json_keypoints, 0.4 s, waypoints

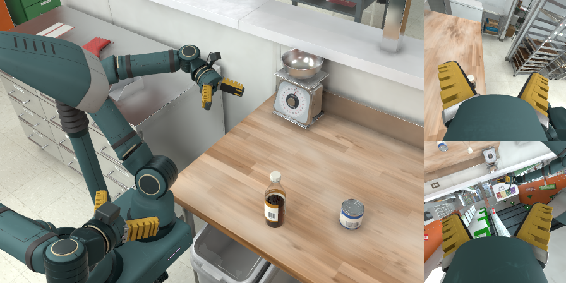R 358 -115 612, -26 92 -30, -96 -22 18, 87. L 191 393 508, 93 -23 -29, -20 -97 12, 87. Camera 932 -450 1331, -52 54 -66, 76 65 -7
{"right": {"points": [389.3, -225.2, 648.1, 409.0, -103.8, 601.7, 306.3, -126.9, 621.3]}, "left": {"points": [79.5, 420.6, 542.8, 180.3, 341.4, 514.0, 201.8, 445.4, 501.6]}}

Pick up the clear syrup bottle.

{"right": {"points": [389.2, -224.7, 648.2, 408.9, -103.3, 601.8, 306.2, -126.4, 621.4]}, "left": {"points": [86.8, 435.0, 368.5, 197.9, 366.9, 351.2, 210.4, 473.0, 345.0]}}
